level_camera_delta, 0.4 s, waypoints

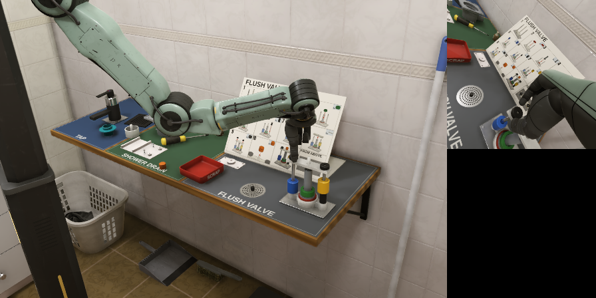R 178 631 1152, 0 100 0, 13 0 99, 19, tips 19 30 148, 20 84 150, 8 52 89, -13 49 80. Base. Camera 802, -3 47 88, 100 6 0

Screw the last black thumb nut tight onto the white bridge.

R500506500500500500494t500504500i500494500m500500500r500500500 B500500500
